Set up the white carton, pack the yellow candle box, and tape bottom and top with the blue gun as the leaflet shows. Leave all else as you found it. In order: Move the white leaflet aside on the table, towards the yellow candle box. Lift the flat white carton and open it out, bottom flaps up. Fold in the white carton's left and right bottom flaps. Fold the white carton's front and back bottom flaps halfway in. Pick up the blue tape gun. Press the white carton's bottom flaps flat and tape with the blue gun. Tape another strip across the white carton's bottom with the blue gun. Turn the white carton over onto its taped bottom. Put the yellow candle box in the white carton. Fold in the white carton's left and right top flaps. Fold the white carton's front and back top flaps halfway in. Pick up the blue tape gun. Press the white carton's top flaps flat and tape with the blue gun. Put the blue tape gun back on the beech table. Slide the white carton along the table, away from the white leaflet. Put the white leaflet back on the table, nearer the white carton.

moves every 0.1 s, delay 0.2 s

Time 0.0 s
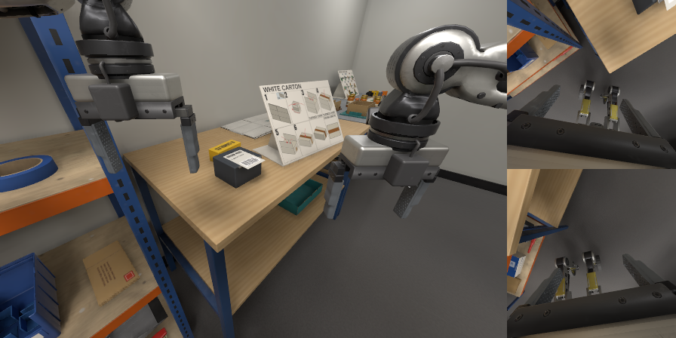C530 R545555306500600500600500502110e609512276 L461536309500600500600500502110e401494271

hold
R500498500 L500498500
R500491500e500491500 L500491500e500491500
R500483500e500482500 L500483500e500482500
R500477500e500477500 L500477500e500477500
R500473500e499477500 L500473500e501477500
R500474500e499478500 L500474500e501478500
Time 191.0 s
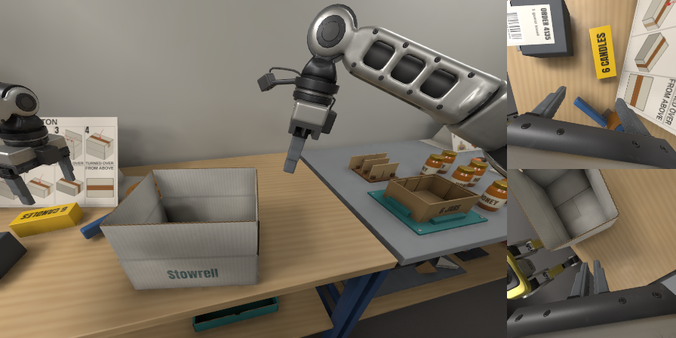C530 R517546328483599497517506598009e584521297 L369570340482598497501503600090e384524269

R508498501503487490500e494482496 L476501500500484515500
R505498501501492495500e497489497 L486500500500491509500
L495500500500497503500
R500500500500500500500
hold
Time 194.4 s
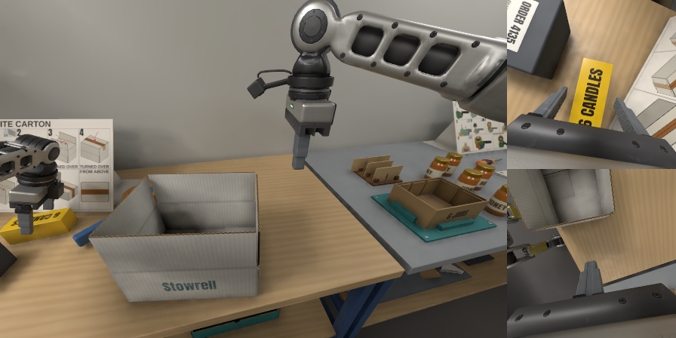C530 R521545328500600500494500600000e581510295 L348598339462591486465500594086e390537279

L496512499
L499504500
hold
L500500500500500500495
hold
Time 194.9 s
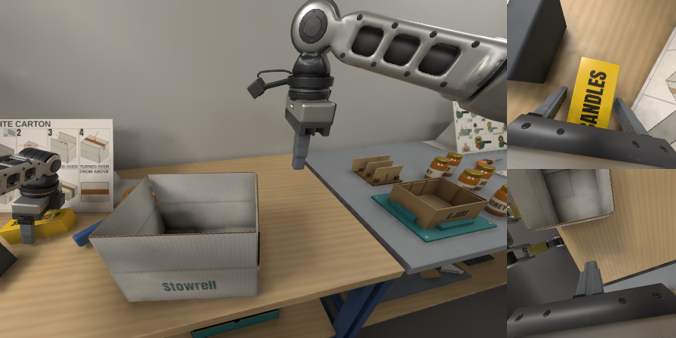C530 R521545328500600500494500600000e581510295 L346603338462591486465500594086e391540279

hold
L500499500500500500495
hold
L499500500500500500495
hold
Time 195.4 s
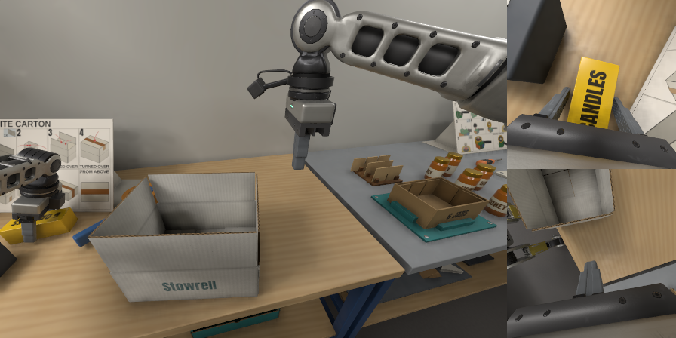C530 R521545328500600500494500600000e581510295 L346603338462591486465500594076e391540279

L500500500500500500495
hold
hold
L500500500500500500495
hold
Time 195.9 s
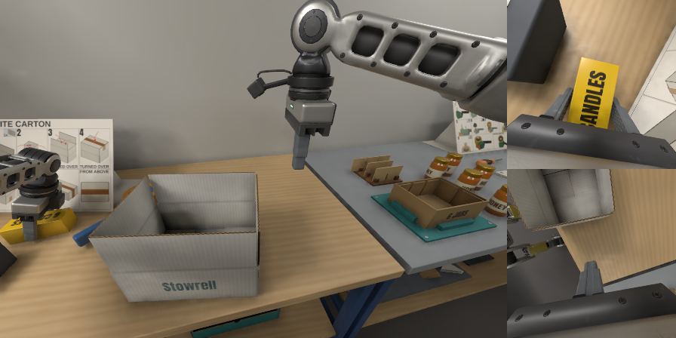C530 R521545328500600500494500600000e581510295 L346603338462591486465500594066e391540279

L500500500500500500495
hold
L500500500500500500495
hold
hold
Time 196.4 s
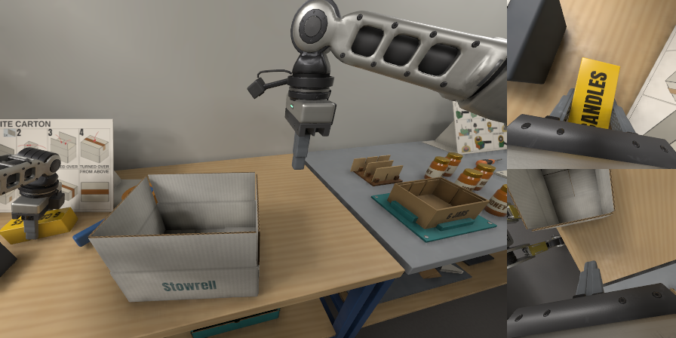C530 R521545328500600500494500600000e581510295 L346603338462591486465500594055e391540279

hold
L500500500500500500495
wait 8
R500498500 L504488502
R500496500e500493497 L509474503e498483499
R500495499e500490496 L512465504
R500495499e500491496 L514462504
R500496499 L515461505
R500496499 L517460506
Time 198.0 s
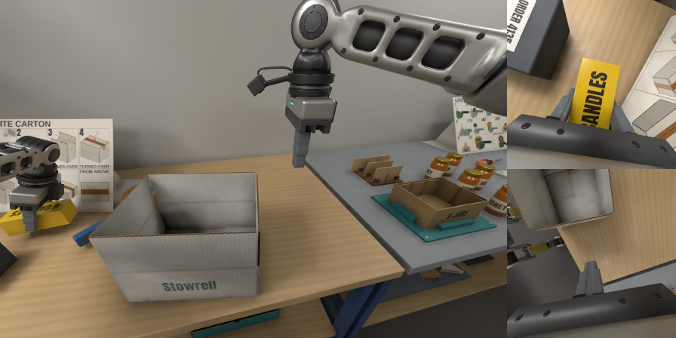C530 R521544328500600500494500600000e581508294 L349594340462591486465500594055e390534279

R501495499 L519461506500501500500
R501495500 L520464506500503499500
R500496499 L524468506501507498500
R500497498 L530470506501511496500
R500498497 L537470505501515495500
